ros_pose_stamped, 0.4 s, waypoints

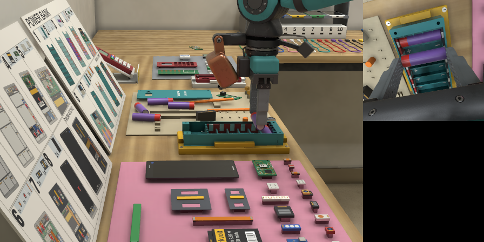R 649 -215 890, 0 0 -100, -23 97 0, 64. Camera 606 818 1208, 18 -93 -31, -98 -19 1
pose: {position: {x: 0.6494, y: -0.2149, z: 0.8896}, orientation: {x: -0.118, y: 0.993, z: 0.000, w: 0.001}}
gripper: {position: 0.0638}

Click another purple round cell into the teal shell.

pose: {position: {x: 0.6509, y: -0.2149, z: 0.8772}, orientation: {x: -0.118, y: 0.993, z: 0.000, w: 0.001}}
gripper: {position: 0.0538}
